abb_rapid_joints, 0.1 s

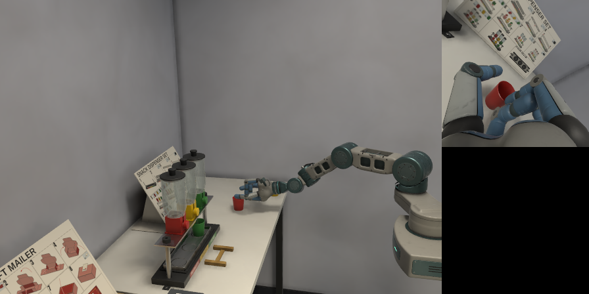R joints 73 -46 82 54 -31 -29 67, 810 -350 88, 98 -1 -19, 0 -100 1, 75, tips 0 -47 158, -11 0 122, 0 47 158, 24 0 96. Torso joints 580. Base. Camera 365 1473 851, 27 -92 -28, -96 -27 -4
MoveAbsJ [73.1,-45.5,82.2,53.6,-31.1,-29.4,67.3], vmax, fine, tool0;
g_MoveTo 75.5;
Set_thumb [0.0,-47.4,157.7];
Set_index [-11.1,0.0,122.0];
Set_middle [0.0,47.1,157.6];
Set_ring [23.8,0.0,96.0];
Set_torso [579.7];
Set_base [0.0,0.0,0.0];

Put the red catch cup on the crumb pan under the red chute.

MoveAbsJ [73.0,-44.9,83.7,52.9,-31.8,-29.9,66.5], vmax, fine, tool0;
Set_thumb [0.0,-46.7,157.1];
Set_index [-14.4,0.0,116.9];
Set_middle [0.0,46.8,157.6];
Set_ring [23.9,0.0,99.1];
Set_base [-0.1,0.0,0.0];
